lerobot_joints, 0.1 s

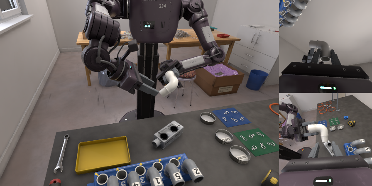R joints 96 12 -115 28 -70 78 24, 643 -74 263, -18 80 -57, 98 14 -11, 42. L joints 39 24 -83 101 67 -23 157, 589 4 269, 96 -17 23, -4 73 68, 33. Torso joints 744. Camera 1102 -152 543, -83 6 -55, 6 100 2
{"right_j1.pos": 96.3, "right_j2.pos": 11.5, "right_j3.pos": -114.7, "right_j4.pos": 27.5, "right_j5.pos": -69.7, "right_j6.pos": 78.4, "right_j7.pos": 23.7, "right_grip.pos": 38, "left_j1.pos": 38.9, "left_j2.pos": 24.5, "left_j3.pos": -83.3, "left_j4.pos": 101.1, "left_j5.pos": 67.1, "left_j6.pos": -22.9, "left_j7.pos": 156.8, "left_grip.pos": 30, "t1.pos": 743.5}

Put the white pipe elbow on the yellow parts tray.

{"right_j1.pos": 94.5, "right_j2.pos": 13.4, "right_j3.pos": -107.2, "right_j4.pos": 31.6, "right_j5.pos": -70.1, "right_j6.pos": 70.5, "right_j7.pos": 24.8, "right_grip.pos": 38, "left_j1.pos": 38.9, "left_j2.pos": 24.5, "left_j3.pos": -83.3, "left_j4.pos": 101.1, "left_j5.pos": 67.1, "left_j6.pos": -22.8, "left_j7.pos": 156.8, "left_grip.pos": 0, "t1.pos": 743.8}
